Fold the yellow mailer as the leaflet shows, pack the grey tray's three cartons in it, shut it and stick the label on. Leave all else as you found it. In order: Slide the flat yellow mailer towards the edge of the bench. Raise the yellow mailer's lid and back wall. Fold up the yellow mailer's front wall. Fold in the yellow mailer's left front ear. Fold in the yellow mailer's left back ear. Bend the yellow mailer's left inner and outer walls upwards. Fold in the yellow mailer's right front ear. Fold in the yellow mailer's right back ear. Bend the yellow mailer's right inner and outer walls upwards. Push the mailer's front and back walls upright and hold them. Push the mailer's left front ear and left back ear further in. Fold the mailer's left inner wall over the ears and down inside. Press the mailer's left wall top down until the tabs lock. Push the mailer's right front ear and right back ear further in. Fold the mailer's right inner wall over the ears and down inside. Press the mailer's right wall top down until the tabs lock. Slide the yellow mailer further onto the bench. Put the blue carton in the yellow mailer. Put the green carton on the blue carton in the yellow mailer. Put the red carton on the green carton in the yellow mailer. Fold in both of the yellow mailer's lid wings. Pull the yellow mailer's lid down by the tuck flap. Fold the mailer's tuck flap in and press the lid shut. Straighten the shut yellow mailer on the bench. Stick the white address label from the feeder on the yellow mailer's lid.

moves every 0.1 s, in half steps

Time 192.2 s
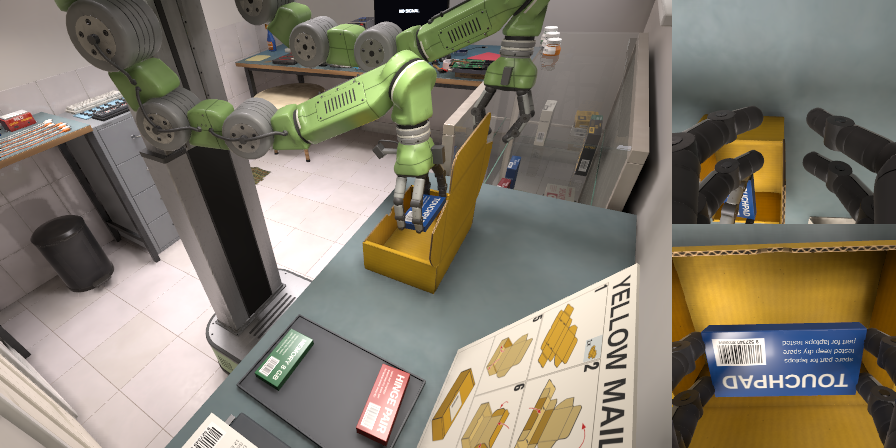C537 R534610404513599491554500584107t519439648i518562648m482562648r482439648e452568423 L578588437490599488584502446030t518523647i518477647m482477647r482523646e519549480

hold
hold
hold
hold
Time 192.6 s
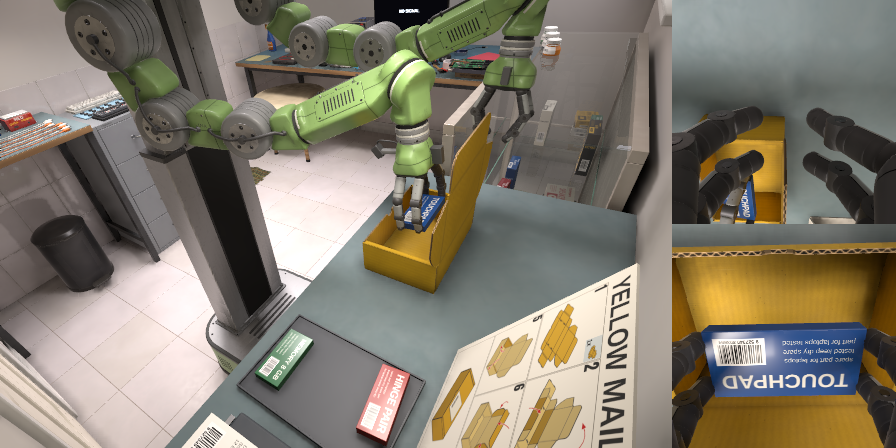C537 R534610404513599492554500584107t519439648i518562648m482562648r482439648e451568423 L578588437490599488584502446030t518523647i518477647m482477647r482523646e519549480

R499498498
R498498497
hold
hold
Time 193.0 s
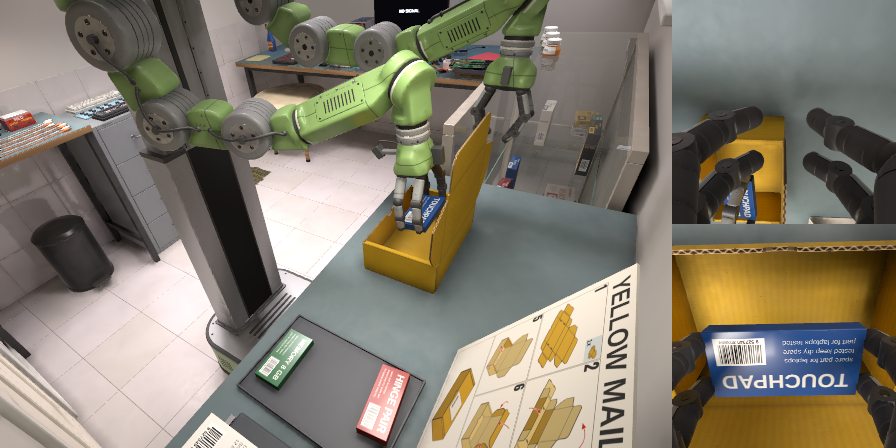C537 R534610403513599492554500584107t519439648i518562648m482562648r482439648e452568423 L578588437490599488584502446030t518523647i518477647m482477647r482523646e519549480

hold
R502534499505500506500
R505568496508500514500
R504578495508500514500
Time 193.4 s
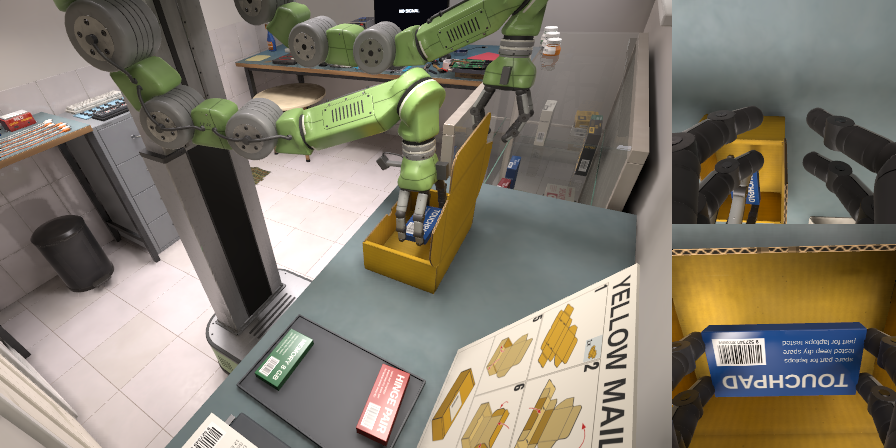C537 R534619403507600495554500584107t519439648i518562648m482562648r482439648e454568422 L578588437490599488584502446030t518523647i518477647m482477647r482523646e519549480

R504566495506500508500
R500554497504500505500
R497540500
R496522501500500500500
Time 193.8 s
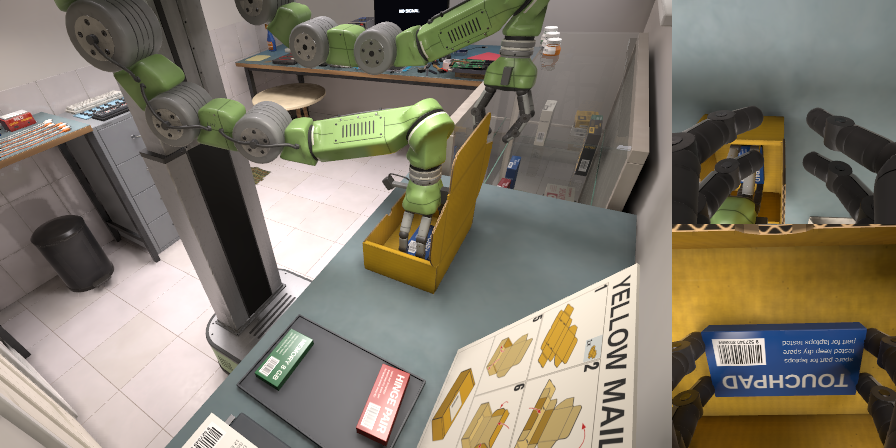C537 R535630402503600498554500584107t519439648i518562648m482562648r482439648e457569420 L578588437490599488584502446030t518523647i518477647m482477647r482523646e519549480

Rt500504501i500491502m500492502r500509502
Rt500501501i500497501m500497501r500503501
Rt500499500i500501500m500501500r500499500
Rt500499500i500501500m500501500r500499500
Rt500499500i500502500m500502500r500498500
Rt500498500i500502500m500502500r500498500
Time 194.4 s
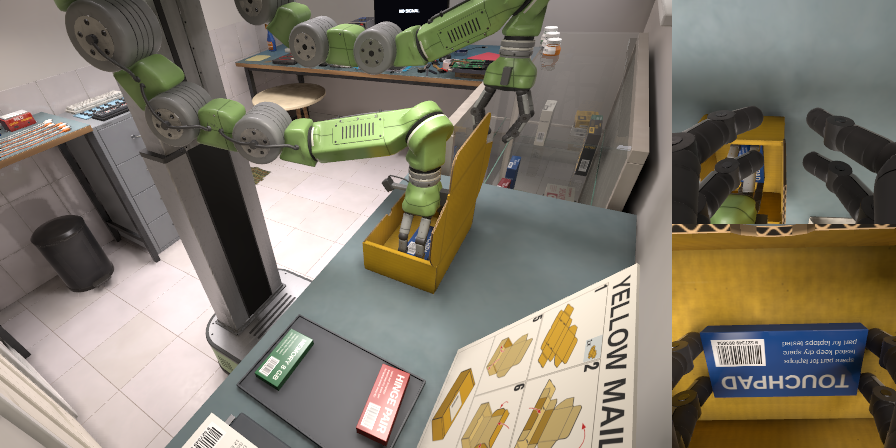C537 R535631402503600498554500584112t519437648i518564647m482564648r482436648e457569421 L578588437490599488584502446030t518523647i518477647m482477647r482523646e519549480

Rt500494500i500505500m500505500r500495500
Rm500505500
Rt500496499m500503499r500496499
Ri500502499m500501499
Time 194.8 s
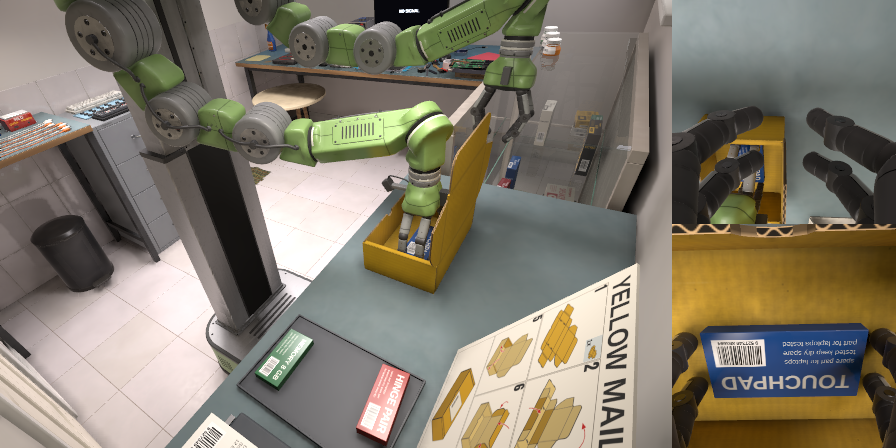C537 R535631402503600498554500584122t519431647i518569647m482569648r482432647e457569421 L578588437490599488584502446030t518523647i518477647m482477647r482523646e519549480

Rt500499499m500501499
Rr500499500
Rr500499500
hold
R497494500
R496470501
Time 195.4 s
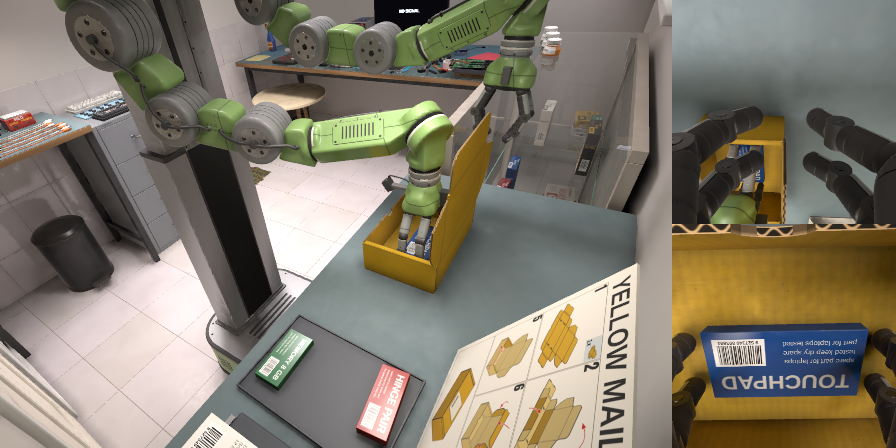C537 R535631402503600498554500584124t519430646i518570646m482570647r482430647e457569421 L578588437490599488584502446030t518523647i518477647m482477647r482523646e519549480

R496440501499500496500t500503500i500497500m500498500r500502500
R490410503493500488500t500506500i500495500m500496500r500504500e479496509
R482396499488500481500i500495500m500496500r500504500e467506510
R462406476488500481500i500495500m500496500r500504500
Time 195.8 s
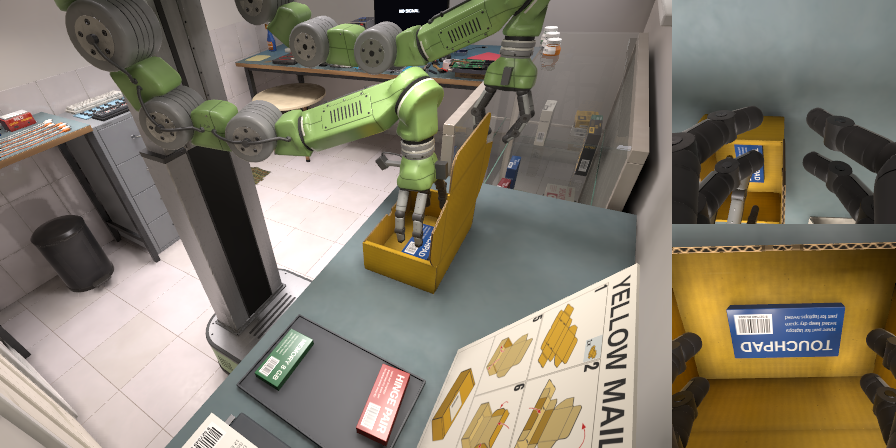C537 R534614402511599493554500584114t519435647i518565647m482566647r482434647e452569422 L578588437490599488584502446030t518523647i518477647m482477647r482523646e519549480

R443430448491500484500t500502500m500496500r500504500
R430462422494500492500t500498500m500499500r500501500
R428484409498500497500t500503501i500492501m500493501r500507501
R428496406t499500500i500499500m500499500r500501500
